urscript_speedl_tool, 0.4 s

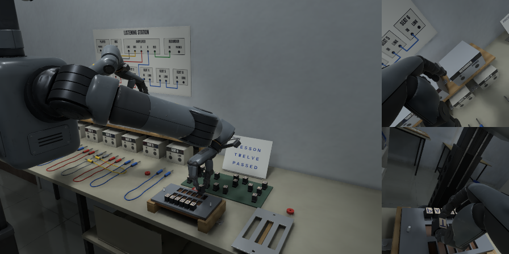R 26 499 857, -5 95 -31, -88 -19 -44, 6, tips 16 30 123, 25 61 125, 6 44 67, -13 41 60. L -248 261 1218, 0 100 0, -61 0 -79, 96, tips 17 13 122, 29 -106 123, 6 -107 125, -18 -107 121. Base. Camera 607, 0 31 95, 100 1 0

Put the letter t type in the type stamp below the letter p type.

speedl(in_tool([0.014, 0.031, 0.012, 0.05, 0.15, -0.38]), a=5) # right
rq_move(255) # right
set_thumb([0.000, 0.000, 0.000]) # right
set_index([0.000, 0.000, 0.000]) # right
set_middle([0.000, 0.000, 0.000]) # right
set_ring([0.000, 0.000, 0.000]) # right
speedl(in_tool([0.000, 0.000, 0.000, 0.00, 0.00, 0.00]), a=5) # left
rq_move(0) # left
set_thumb([0.000, 0.000, 0.000]) # left
set_index([0.000, 0.000, 0.000]) # left
set_middle([0.000, 0.000, 0.000]) # left
set_ring([0.000, 0.000, 0.000]) # left
set_base([0.000, 0.000, 0.000])
